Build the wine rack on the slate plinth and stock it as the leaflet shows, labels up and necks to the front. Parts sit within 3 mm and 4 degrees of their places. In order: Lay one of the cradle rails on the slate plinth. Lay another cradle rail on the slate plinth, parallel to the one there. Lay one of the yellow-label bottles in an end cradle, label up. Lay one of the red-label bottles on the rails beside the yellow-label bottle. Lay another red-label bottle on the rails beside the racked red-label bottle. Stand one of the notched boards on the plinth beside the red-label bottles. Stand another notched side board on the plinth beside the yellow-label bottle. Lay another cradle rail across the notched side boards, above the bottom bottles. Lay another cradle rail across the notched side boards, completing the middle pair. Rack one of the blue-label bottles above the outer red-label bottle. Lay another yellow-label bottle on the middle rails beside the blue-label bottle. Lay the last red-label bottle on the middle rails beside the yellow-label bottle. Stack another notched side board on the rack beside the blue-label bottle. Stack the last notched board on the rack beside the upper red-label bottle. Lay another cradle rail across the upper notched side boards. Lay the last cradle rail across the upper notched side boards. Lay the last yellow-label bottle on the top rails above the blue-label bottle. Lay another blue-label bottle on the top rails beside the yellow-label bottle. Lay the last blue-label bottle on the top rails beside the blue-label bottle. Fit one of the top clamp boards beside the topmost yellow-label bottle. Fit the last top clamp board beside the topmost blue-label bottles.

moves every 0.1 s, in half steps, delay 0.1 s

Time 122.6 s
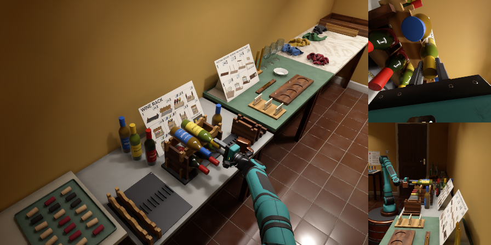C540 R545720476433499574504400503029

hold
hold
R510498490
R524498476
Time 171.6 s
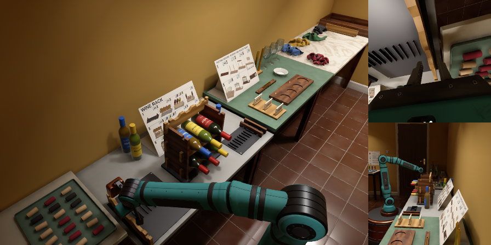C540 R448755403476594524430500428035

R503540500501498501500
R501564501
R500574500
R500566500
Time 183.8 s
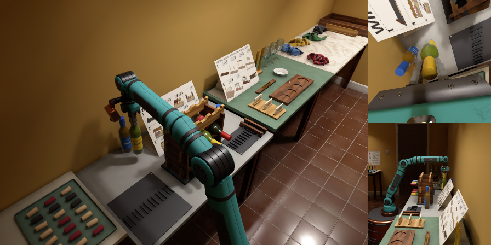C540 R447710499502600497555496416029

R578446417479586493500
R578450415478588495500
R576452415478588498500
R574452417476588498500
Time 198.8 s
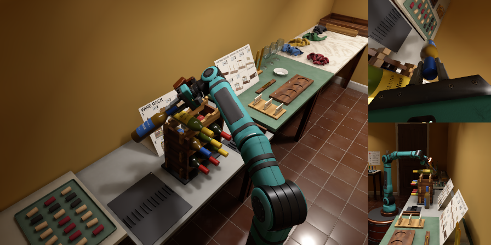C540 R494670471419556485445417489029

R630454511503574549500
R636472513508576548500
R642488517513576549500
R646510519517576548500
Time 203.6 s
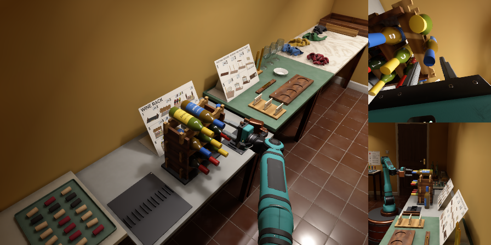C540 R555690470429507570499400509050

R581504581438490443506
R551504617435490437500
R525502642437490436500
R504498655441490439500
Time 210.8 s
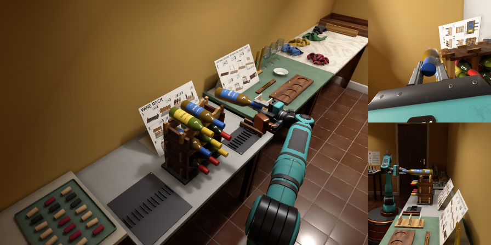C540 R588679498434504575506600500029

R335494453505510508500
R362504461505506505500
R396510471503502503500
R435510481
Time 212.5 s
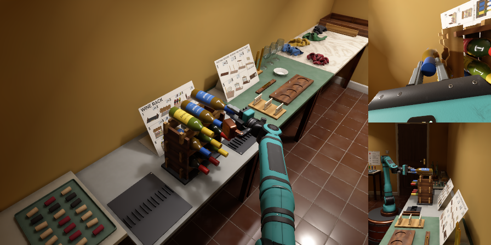C540 R559680490440500580502600502029

R503532500
R502532499502504506500
R501532499
R501528498
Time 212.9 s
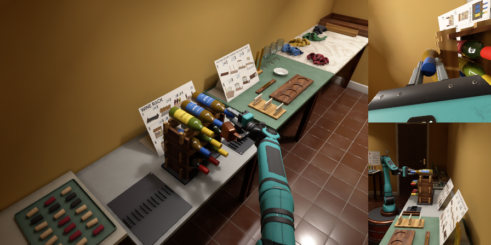C540 R559686491442500581501600501029

R500522497
R501512497
hold
hold
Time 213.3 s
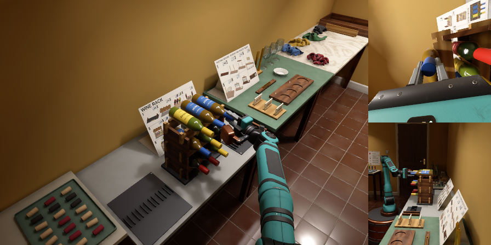C540 R559690490442498582499600501029

hold
R501500498497500497521
hold
hold
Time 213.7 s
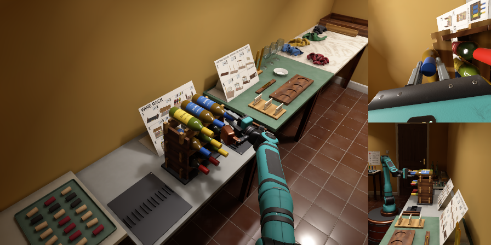C540 R559690490442499582500600501043

hold
R503498495
R518498481
R535500464500498500500
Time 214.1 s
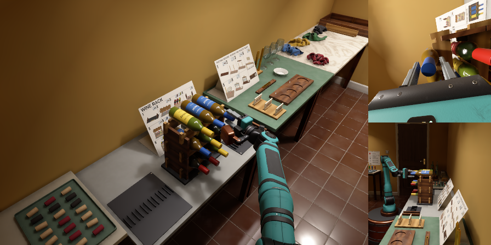C540 R559690490442500582501600500050

R556512448494490497500
R567530440487480493500
R575562446477460484500
R578594455467440473500
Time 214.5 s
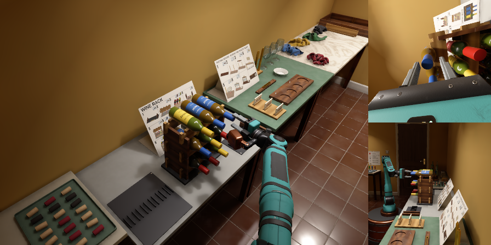C540 R568693482436505577504600497050

R578618461459424464500
R577628466457414458486
R575628471460410453500
R576624475465408449500
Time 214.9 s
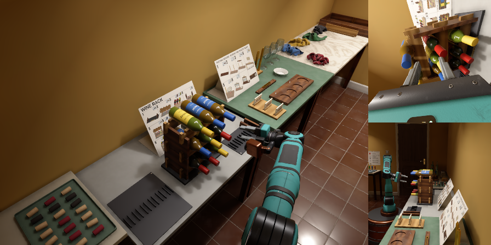C540 R577708478418528549523596484036

R574620479472406447500
R574614482478404446500
R574606488484404444500
R574600492491402445500
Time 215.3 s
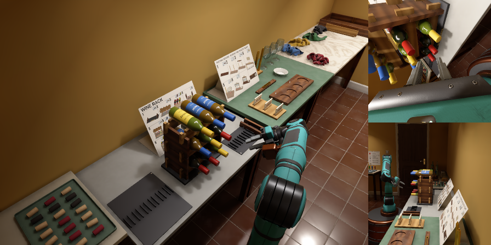C540 R588726475416555504554584490036

R574592499497402446500
R576586505503400448500
R575576512509400451500
R574568517513400454500
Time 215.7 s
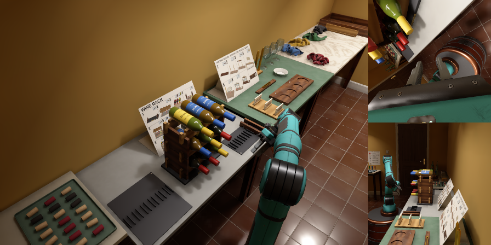C540 R599740475441574467572566521036

R572558524517398457500
R572550531520396461500
R568540538523396465500
R567532544526396470500
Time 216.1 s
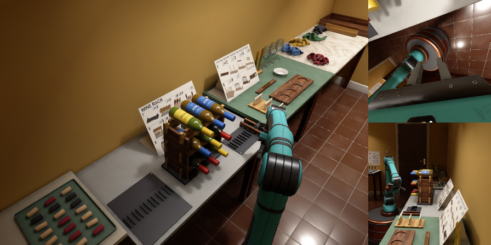C540 R609749478479586454563548561036

R563524551527394473500
R559516556530394477500
R555508562530392480500
R550500565530392483500
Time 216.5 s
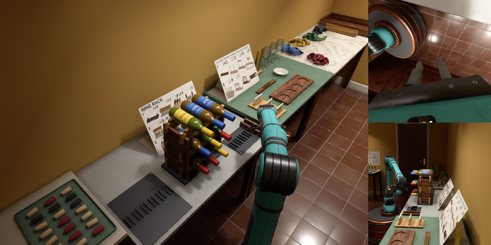C540 R619754486513592464527532591036

R546494567529392485500
R543488570529392489500
R537482574530392491500
R532478573532392493500
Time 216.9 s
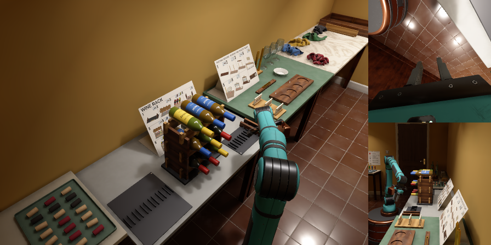C540 R626753496532594490477518596036

R527478574536394492500
R521478572538396494500
R518484569539400494500
R513492566538402495500
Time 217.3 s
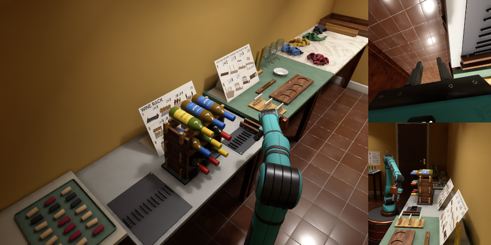C540 R630751508529592526426504568036

R509500563534410496500
R507506561529414496500
R506510561525420495500
R508512560523422497500
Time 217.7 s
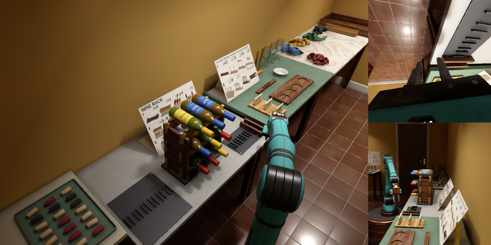C540 R631752517513586549404498529036

R506514561520420498500
R506516562518418499500
R506520568518410500500
R505522572518404502500
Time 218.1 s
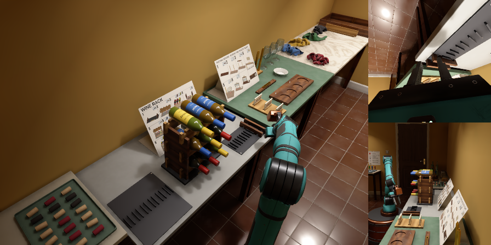C540 R632754524494582557400498493036

R507524575518400504500
R504524573515402506500
R504522562513416505500
R501518548509434505500
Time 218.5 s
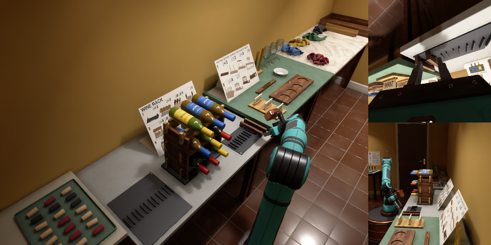C540 R633759535466578553415499447036

R499512529507458505500
hold
R500500503501490501500
R500498500
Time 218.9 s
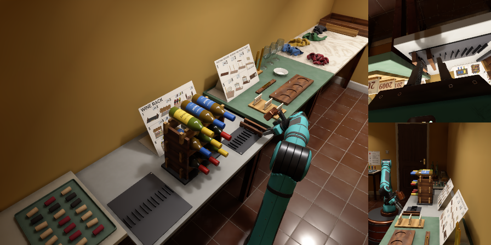C540 R633761540453575546430500429036

hold
hold
R491510505
R484522512
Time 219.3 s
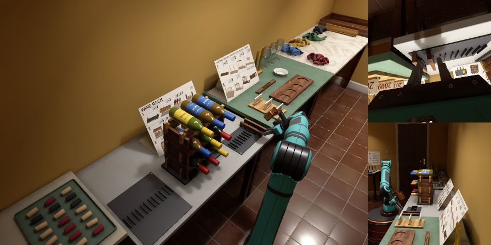C540 R633761541452575545431500428036

R476536521
R473542526
R474538522
R480528517501500499464
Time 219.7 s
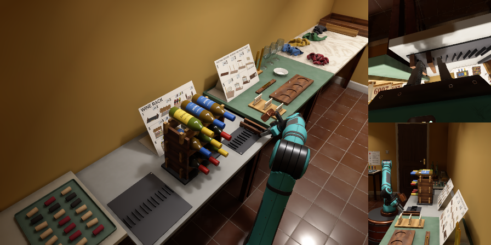C540 R630766544452575545431499428036

hold
hold
hold
R499498499
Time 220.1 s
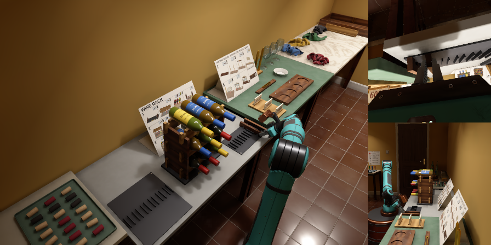C540 R628769545453575546431500428013

R499478499
R499454499
R499418499
R497392494
R479378481
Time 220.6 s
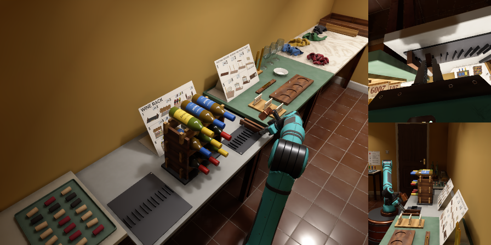C540 R627763546453576546431500428013

R458374468
R433370451501500501500
R416364439
R406362432
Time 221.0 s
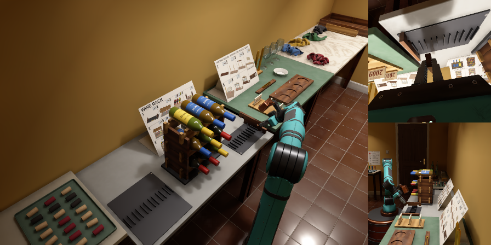C540 R620742540453575546431500428013

R402360428
R401360426
R398362426
R399362425
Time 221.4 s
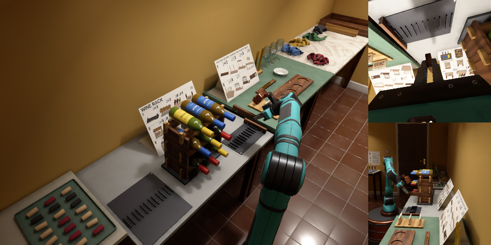C540 R605722530453575546430501428013

R396364425
R397364425
R395364423
R395366423
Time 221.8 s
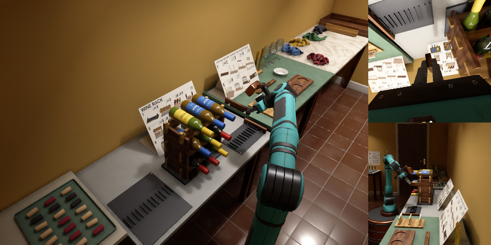C540 R590702520453575546430500428013

R394368422
R391374419
R387378415
R381388409
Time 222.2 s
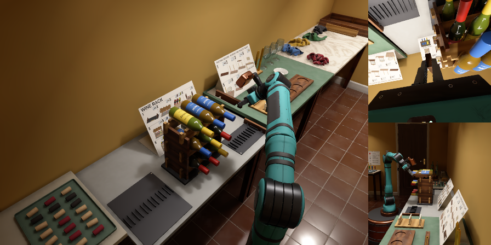C540 R576686510453575546430500428013

R377398405
R371412399
R366426396
R362442392
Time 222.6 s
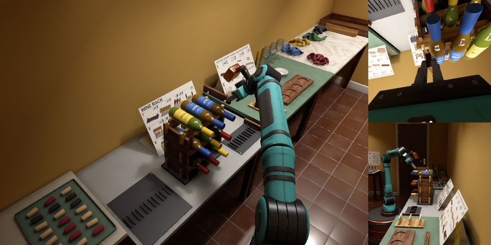C540 R558671497453575546430500428013

R359458389500498503500
R359474386
R359492386
R360516387
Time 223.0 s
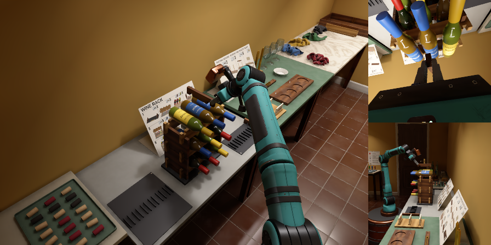C540 R537665481453575546431500428013

R368542394
R386572410
R411594428
R440598452
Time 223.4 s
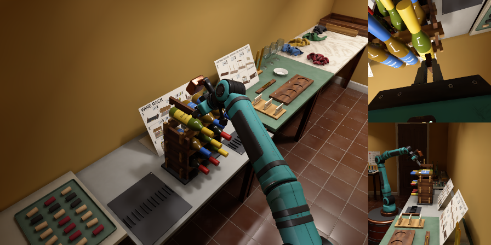C540 R518671466453575546431500428013

R467584471
R486558486500500500500
hold
hold
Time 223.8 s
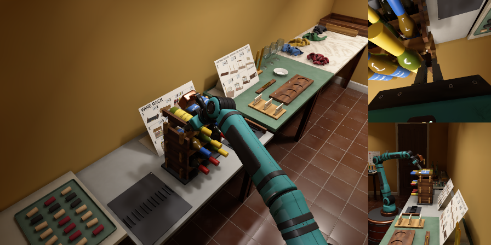C540 R512684461452575546431500428013

hold
hold
hold
R501504501
R501512504
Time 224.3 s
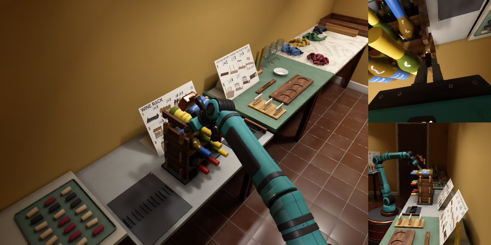C540 R512685461452575546431500428013

R501522504
R501528501
R501534499
R503538497
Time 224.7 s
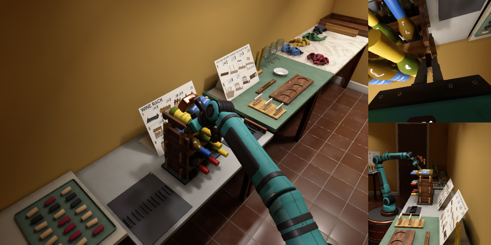C540 R512687462452575546431500428013

R501540499
R501538499
R501528499
hold
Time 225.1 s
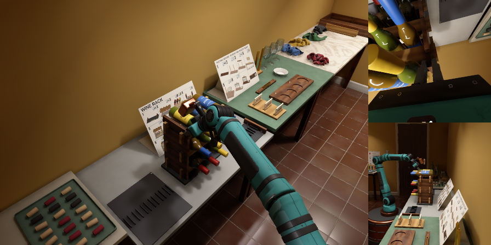C540 R512693462452575546431500428013

hold
hold
hold
R501500499500500500510
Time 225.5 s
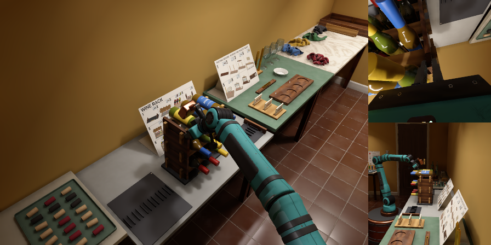C540 R512695462452575546431500428013

R501500499500500500504
hold
hold
R506488492
R516472482
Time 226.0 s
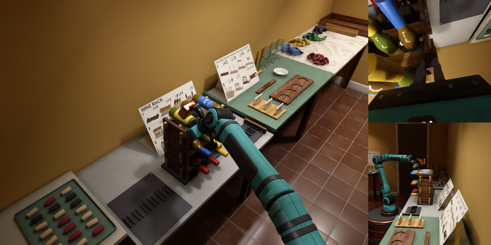C540 R512696462452575545431500428017

R536446468
R563420453
R593408453
R621414464
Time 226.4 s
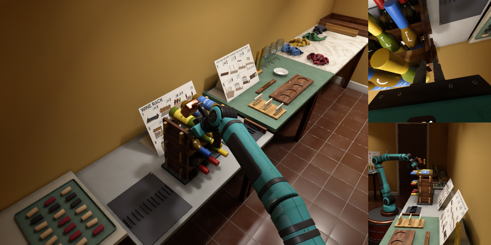C540 R516690459452575546431500428017

R639438486500500500519
R647468512
R651496533
R651524557
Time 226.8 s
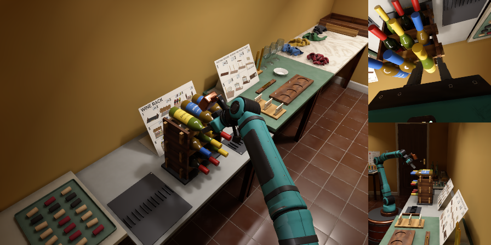C540 R534679455452575546431500428036

R652544573
R648564586
R642578594
R633590600
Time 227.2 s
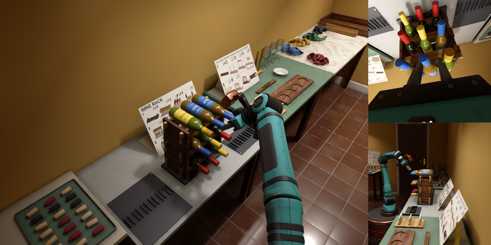C540 R558685466452575545431500427036

R626596604
R620600606
R615602609
R613602610
